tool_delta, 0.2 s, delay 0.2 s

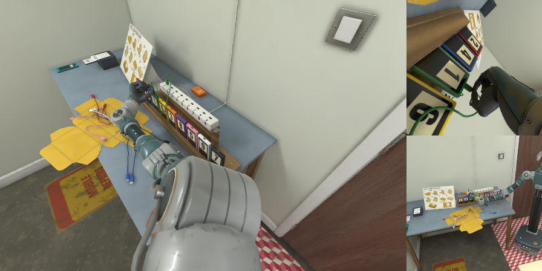R -230 485 743, 77 -18 61, -62 -1 79, 0, tips 16 39 107, 19 52 109, 7 45 63, -10 43 56, -22 42 50. Base. Head -85 48. Camera 1471, 0 74 67, 100 0 0

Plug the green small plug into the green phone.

R501501500500500499507t502491500i499512499m499499507r500497509l501497508 B500500500
